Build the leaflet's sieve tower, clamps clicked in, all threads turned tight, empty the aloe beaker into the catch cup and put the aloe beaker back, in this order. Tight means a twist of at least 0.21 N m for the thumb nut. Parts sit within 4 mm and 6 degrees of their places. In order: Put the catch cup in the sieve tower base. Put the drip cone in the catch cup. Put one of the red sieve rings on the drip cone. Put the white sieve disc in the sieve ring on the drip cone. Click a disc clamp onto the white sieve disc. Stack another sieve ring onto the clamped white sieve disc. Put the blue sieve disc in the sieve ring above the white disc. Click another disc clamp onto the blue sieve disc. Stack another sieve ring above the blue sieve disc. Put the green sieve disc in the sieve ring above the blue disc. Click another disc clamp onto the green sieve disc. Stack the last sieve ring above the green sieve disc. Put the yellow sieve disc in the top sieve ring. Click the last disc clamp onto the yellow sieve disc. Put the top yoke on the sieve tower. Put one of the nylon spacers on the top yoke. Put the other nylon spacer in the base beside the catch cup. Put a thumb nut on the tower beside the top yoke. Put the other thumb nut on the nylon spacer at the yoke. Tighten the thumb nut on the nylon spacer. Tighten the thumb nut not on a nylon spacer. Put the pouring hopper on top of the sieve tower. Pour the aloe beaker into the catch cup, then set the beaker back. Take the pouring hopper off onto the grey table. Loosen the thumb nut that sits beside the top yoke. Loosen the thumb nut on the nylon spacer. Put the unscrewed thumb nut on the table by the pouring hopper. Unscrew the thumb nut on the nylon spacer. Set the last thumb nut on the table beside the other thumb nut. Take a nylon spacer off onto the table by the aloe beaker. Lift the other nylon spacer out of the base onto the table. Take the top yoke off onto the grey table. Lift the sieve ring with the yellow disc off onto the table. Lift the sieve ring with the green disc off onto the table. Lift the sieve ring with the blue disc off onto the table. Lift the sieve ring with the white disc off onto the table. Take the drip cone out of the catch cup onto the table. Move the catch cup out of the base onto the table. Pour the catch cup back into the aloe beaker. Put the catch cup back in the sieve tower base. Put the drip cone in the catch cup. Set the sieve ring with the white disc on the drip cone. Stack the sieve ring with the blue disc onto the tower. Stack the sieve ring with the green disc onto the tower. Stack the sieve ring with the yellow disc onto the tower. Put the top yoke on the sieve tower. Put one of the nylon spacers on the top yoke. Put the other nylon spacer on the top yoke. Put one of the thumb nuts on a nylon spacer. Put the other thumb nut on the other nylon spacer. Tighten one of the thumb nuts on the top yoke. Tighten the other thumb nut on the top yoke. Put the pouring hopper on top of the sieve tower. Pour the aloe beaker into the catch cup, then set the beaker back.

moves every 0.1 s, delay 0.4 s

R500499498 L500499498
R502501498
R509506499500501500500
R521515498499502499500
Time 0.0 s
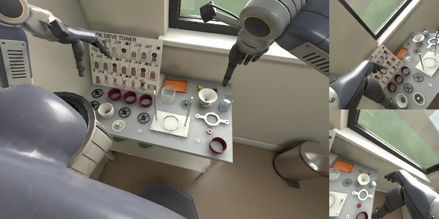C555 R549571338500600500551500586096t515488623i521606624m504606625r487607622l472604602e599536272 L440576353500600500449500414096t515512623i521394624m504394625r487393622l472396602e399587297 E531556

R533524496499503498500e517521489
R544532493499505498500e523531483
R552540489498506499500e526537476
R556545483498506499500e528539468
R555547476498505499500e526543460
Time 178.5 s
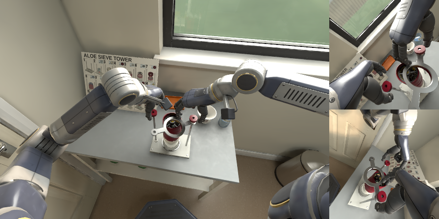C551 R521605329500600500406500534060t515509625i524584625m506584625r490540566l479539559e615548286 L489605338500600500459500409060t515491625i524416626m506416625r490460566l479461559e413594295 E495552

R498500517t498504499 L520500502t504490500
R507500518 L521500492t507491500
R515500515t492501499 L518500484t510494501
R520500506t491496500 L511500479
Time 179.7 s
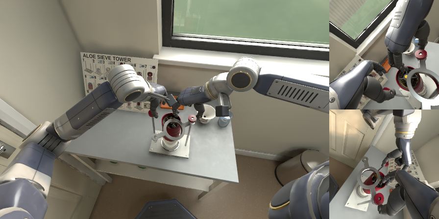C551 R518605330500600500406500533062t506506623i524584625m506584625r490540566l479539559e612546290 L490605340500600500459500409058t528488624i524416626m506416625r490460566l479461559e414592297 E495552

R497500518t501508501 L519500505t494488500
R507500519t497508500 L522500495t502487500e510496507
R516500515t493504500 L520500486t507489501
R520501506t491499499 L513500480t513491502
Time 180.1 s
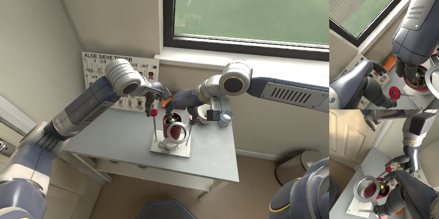C551 R513605329500600500406500533066t518503624i524584625m506584625r490540566l479539559e611545294 L489605346499600499459499409074t515504624i524416626m506416625r490460566l479461559e414592297 E495552

R521501495t491493500 L504500477t517498502
R515501484t494489500e508499487 L494501481t518508503
R507500477t498487500 L486502488t516518503
R495499476t503488500 L481503498t510525503
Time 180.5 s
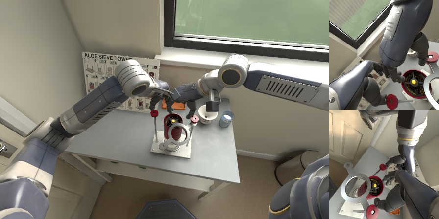C551 R515606334500600500406500534050t520519624i524584625m506584625r490540566l479539559e610547294 L495605344499600500458500409052t499483621i524416626m506416625r490460566l479461559e418591298 E495552

R485499480t508493500 L482503505t505529503
R480499490t510498501 L488503509t500533503
R480499500t510503501 L497503511t499537502
R485499510t505506501 L506504506t497538500
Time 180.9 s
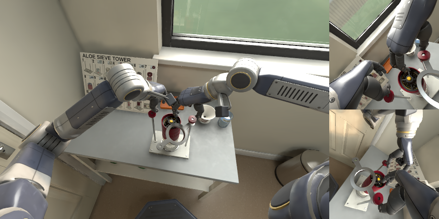C551 R518606330500600500406500533060t506509623i524584625m506584625r490540566l479539559e612546289 L490605341500600501458500409036t521466621i524416626m506416625r490460566l479461559e413592296 E495552

R493499517t501509501e493503510 L513505498t492535499
R504499519t496511500e498504503 L516505489t489532497
R512500516t493511500 L513504481t487529496e505500502
R517500509t484508500 L503503479t486528495
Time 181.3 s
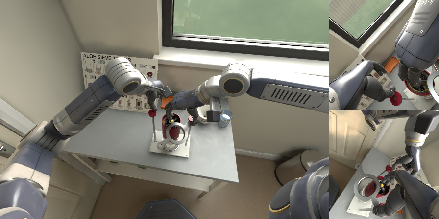C551 R512606328500600500406500533069t519500624i524584625m506584625r490540566l479539559e610545294 L489604347500600500459500409050t530480623i524416626m506416625r490460566l479461559e413592297 E495552

R519501502t481500501 L494501484t487514496
R521503492t479491501 L486501487t498489503
R522503485t478482501 L482500489t501479504
R518503487t477473502 L490500492t502479504
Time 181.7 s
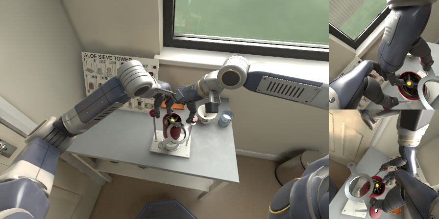C551 R514606334499600499406500535052t533517623i524584625m506584625r490540566l479539559e609546296 L495605343499600500459499409079t519510622i524416626m506416625r490460566l479461559e418591300 E495552

Rt478464502 L499499496
Rt479457501 Lt501492500
R514504502t480450500 L504500500
Rt480445497
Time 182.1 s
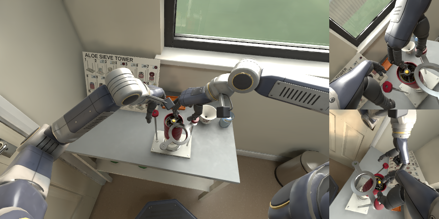C551 R519605329499600500406499534031t522537620i524584625m506584625r490540566l479539559e615547289 L490606337500600500459500409071t514502624i524416626m506416625r490460566l479461559e415594295 E495552

Rt479444495
Rt477447493
Rt492487496
Rt511518505
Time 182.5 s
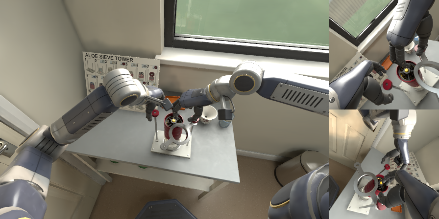C551 R519605328498600499406499533034t519535621i524584625m506584625r490540566l479539559e617548288 L490606337500600500459500409061t515492624i524416626m506416625r490460566l479461559e415594295 E495552

Rt515525507
R495498496t512520504 L495498497
R496498497t506510501 L496499497
R497499499 L497499498
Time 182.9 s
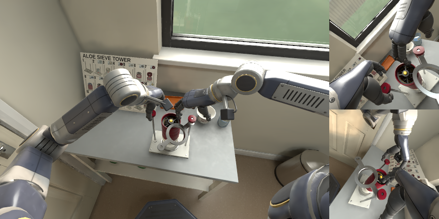C551 R521606329500600499406500534084t500485619i524584625m506584625r490540566l479539559e614548286 L488606337499600500459499409060t515491624i524416626m506416625r490460566l479461559e411594294 E495552

R498499499 L498500499
hold
Rt500501500 L499500498
L499499498
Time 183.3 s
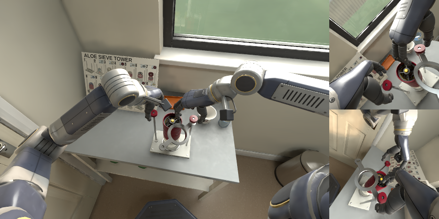C551 R521606329500600500406500533061t514508624i524584625m506584625r490540566l479539559e615548287 L488606337500600500459500409060t515491624i524416626m506416625r490460566l479461559e413594295 E495552

hold
R492499496 L498499506
R481499492e489492515 L495500517
R476500494t501503500e486489519 L496500521
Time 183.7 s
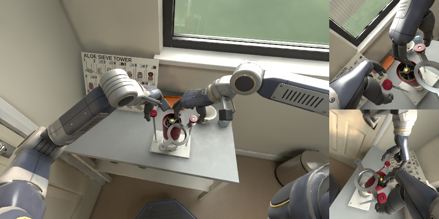C551 R520606328500600500406500533060t515508624i524584625m506584625r490540566l479539559e615547287 L487606337500600500459500409060t515491624i524416626m506416625r490460566l479461559e412594294 E495552

R478500500t501507500 L500500519
R485499509 L508499512
R494500515 L516500504t501497500e510494509
R503500516t500499500 L519500495e510495508
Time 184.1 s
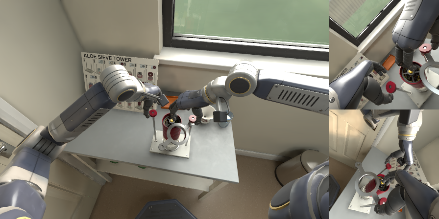C551 R515606327500600500406500533064t515504624i524584625m506584625r490540566l479539559e612546290 L486606342499600499459499409061t515492624i524416626m506416625r490460566l479461559e411594294 E495552

R511500514 L519499487t507497501
R516499507t499497500 L514500481t509498501
R519500499t497495500 L506500478t513501502
R517500489t497492500 L498501479t517507503
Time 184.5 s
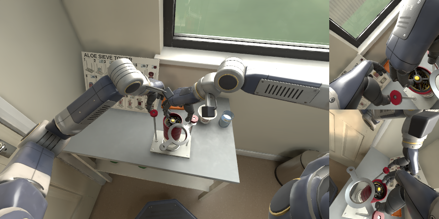C551 R511606331500600500406500533057t516512624i524584625m506584625r490540566l479539559e609544296 L490606346499600500459499409061t508492623i524416626m506416625r490460566l479461559e415591297 E495552

R512500479t499488500e508499488 L492501483t519514503
R502500474t503486501e503494494 L489501491t521519503
R493500474t510483501 L489501500t522516502
R487501479t518485502 L494500509t521509500
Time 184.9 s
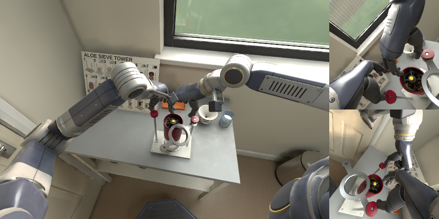C551 R516605334500600500406500534051t513518624i524584625m506584625r490540566l479539559e611547292 L492605341500600500458500409045t500476621i524416626m506416625r490460566l479461559e417591296 E495552

R482501487t528491503 L501500512t515504499
R481500498t534503504 L509499509t511499499
R483500508t534512503 L515499504t511492500
R492500517t519520500 L519499498t512488500
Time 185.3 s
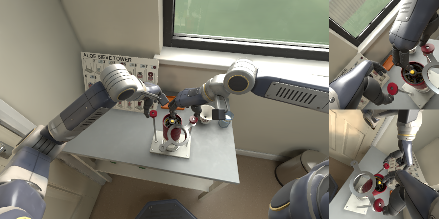C551 R516606328501600501405500532066t492503620i524584625m506584625r490540566l479539559e612545290 L486606341499600500458499409064t517495625i524416626m506416625r490460566l479461559e411593293 E495552

R508501518t502512500e502504499 L522500492t513486500
R519500510t490505501 L520500487t514484500e506499504
R523500500t486502501 L513499483t518482500
R519501491t486496501 L503499487t519479500
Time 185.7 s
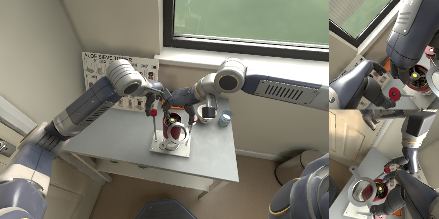C551 R511606331501600500406501533067t526502624i524584625m506584625r490540566l479539559e609545297 L490606346499600500457499410074t514505624i524416626m506416625r490460566l479461559e415592298 E495552

R514502485t487485501 L489500495t509482498
R504503480t490475501 L482500502t492498501
R496503478t495467502 L483499509t490504501
R492503483t499461501e494492506 L489499514t484506502
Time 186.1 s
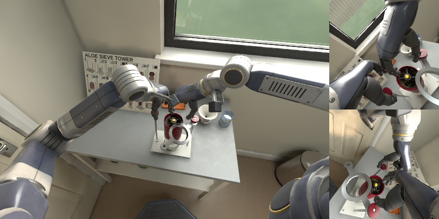C551 R516605334499600500406499534043t523526623i524584625m506584625r490540566l479539559e611547295 L494606340500600500457500410062t526493624i524416626m506416625r490460566l479461559e417592298 E495552

R490504495t501460500 L498499518t484498501
R492504509t501468497 L511500519t489493501
R496502517 L523500518t489490500
R504500519t498495498 L527500505t494488500e516492513
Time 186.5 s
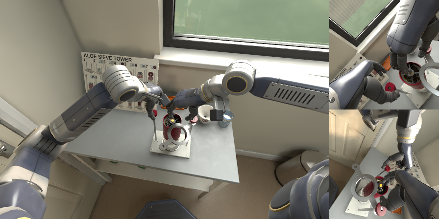C551 R514605327500600500406500533044t511525623i524584625m506584625r490540566l479539559e612545292 L487606341500600499459499409066t530496624i524416626m506416625r490460566l479461559e413594295 E495552

R512499517t493503500 L525499485t499490500
R516500512t487508501 L514499472
R519500506t484510502 L500501467t502503500
R517500498t474512501 L484502475t502512501
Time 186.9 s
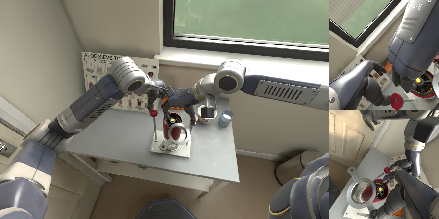C551 R511606330500600499406501534081t524488622i524584625m506584625r490540566l479539559e609544297 L492606348500600499458499409061t510492624i524416626m506416625r490460566l479461559e416591298 E495552

R507500490t473514501e506500490 L471502489t501517501
R495500485t480512499e503495495 L473501498t501515501
R486499484t488509498 L484500500t500510500
R482499489t494509499 Lt501502500
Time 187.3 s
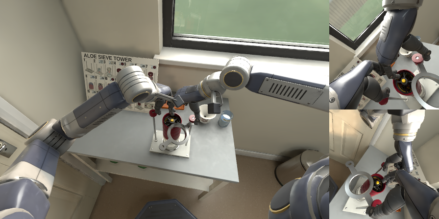C551 R516606333500600499406500535075t530494622i524584625m506584625r490540566l479539559e610547295 L495606338500600500458500409046t512477623i524416626m506416625r490460566l479461559e417592300 E495552

R479498496t501512500 Lt501498500
R475498508t503514500
R475499521t499514500 L496500500
R490500527t495510499e489506514
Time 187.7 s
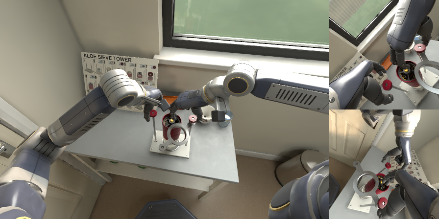C551 R516607327501600500406501534070t503499622i524584625m506584625r490540566l479539559e612545291 L487606337500600500459500409063t514494624i524416626m506416625r490460566l479461559e411595294 E495552

R511500524t501503501e502508499
R526499511t505499501e513509486
R531498495t506497501e519508477
R524499482e516503477
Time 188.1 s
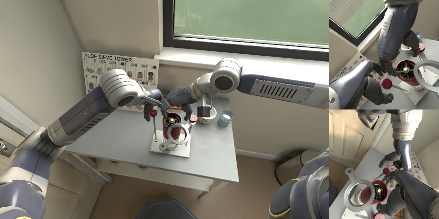C551 R508606333501600500406501534058t509510623i524584625m506584625r490540566l479539559e607545299 L487606337500600500459500409061t515491624i524416626m506416625r490460566l479461559e412595294 E495552

R511499473e511497481
R501499477t502499501e506497489
R498500488t504500501
Rt503501501
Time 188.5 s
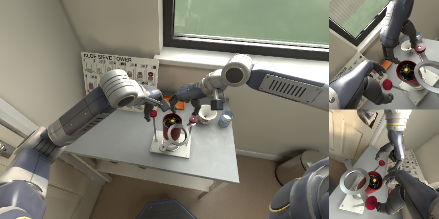C551 R518606335500600500406500534058t513510624i524584625m506584625r490540566l479539559e610547293 L487606336499600500459500409061t515491624i524416626m506416625r490460566l479461559e411594294 E495552

hold
Rt501502500
hold
hold
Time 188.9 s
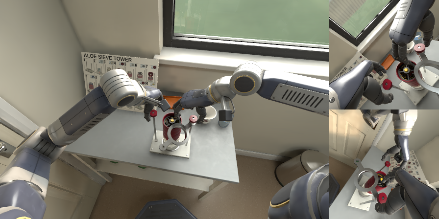C551 R520606328500600500406500533061t515508625i524584625m506584625r490540566l479539559e615547287 L487606337500600500459500409061t515491624i524416626m506416625r490460566l479461559e412594294 E495552

R499499499
hold
Rt499502500
hold
R501500499 L501500499
R502500500 L503500500
R503500500 L504500500
Rt499501499
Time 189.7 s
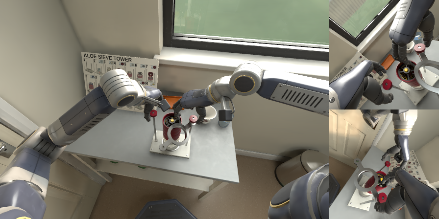C551 R520606328500600500406500533060t516509625i524584625m506584625r490540566l479539559e614547287 L487606337500600500459500409061t515491624i524416626m506416625r490460566l479461559e412594294 E495552

Rt499500500
Rt500499500
hold
R496499498t500499500 L498499502
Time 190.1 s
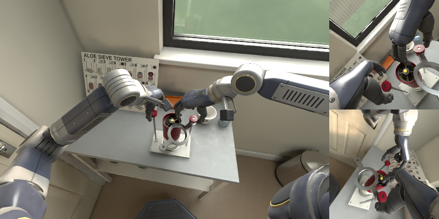C551 R521606329500600500406500533059t515510625i524584625m506584625r490540566l479539559e615547287 L489606337500600500459500409061t515491624i524416626m506416625r490460566l479461559e413594294 E495552

R486499494 L495499513
R478498492 L495499521e497493503
R478498497 L499499520t500498500
R482499505t501506500 L505499516t500493500
R489500514t499508500e490500514 L514499509t502490500
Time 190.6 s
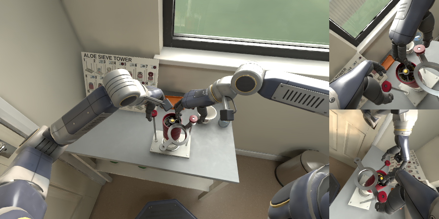C551 R521606329500600500406500533059t515510624i524584625m506584625r490540566l479539559e615547287 L489606337500600500459500409061t515491624i524416626m506416625r490460566l479461559e413594295 E495552

R498500519t497509500e492502510 L520499501t505490501
R508500519t494507500e498505503 L521499491t508491501
R516500513t491502500 L518500483t510494501
R520501503t492497500 L510501478t510501501
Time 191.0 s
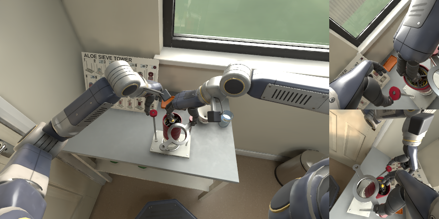C551 R513606328500600500406500533065t518504624i524584625m506584625r490540566l479539559e610545294 L488606346499600499459499409067t511497624i524416626m506416625r490460566l479461559e413592297 E495552

R518501493t494493500 L499502479t510509501
R511500484t498490500 L487502486t508514501
R501500479t502489500 L479501495t503516501
R491500479t506491500e499493499 L478500505t498515500
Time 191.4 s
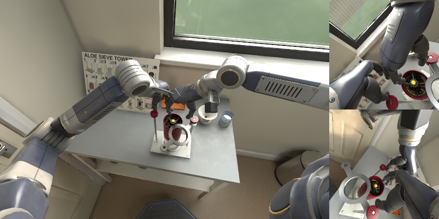C551 R514606334500600500406500534051t517518624i524584625m506584625r490540566l479539559e610546294 L495606344500600500458500409048t509479623i524416626m506416625r490460566l479461559e418591298 E495552

R485500483t511496501 L483500513t497510500
R481499493t513503501 L492500517t492504500
R481500504t510507501 L502500516t491496501
R489501514t505508500 L511500513t489489501
